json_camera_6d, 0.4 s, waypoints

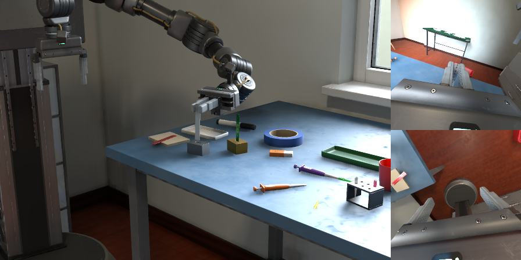R -354 -126 1597, 2 96 29, -85 17 -50, 110. L 8 -59 1612, -58 31 -75, -81 -15 56, 14. Camera 533, -2 -96 -29
{"right": {"position": [-0.354, -0.126, 1.597], "rotation": [0.528, 0.235, -0.816, -0.849, 0.166, -0.501], "gripper": 0.110}, "left": {"position": [0.008, -0.059, 1.612], "rotation": [-0.059, -0.938, -0.341, -0.812, -0.154, 0.564], "gripper": 0.014}}

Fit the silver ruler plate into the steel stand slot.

{"right": {"position": [-0.354, -0.126, 1.597], "rotation": [0.528, 0.234, -0.816, -0.849, 0.166, -0.501], "gripper": 0.110}, "left": {"position": [0.007, -0.054, 1.615], "rotation": [-0.097, -0.917, -0.386, -0.812, -0.151, 0.564], "gripper": 0.000}}
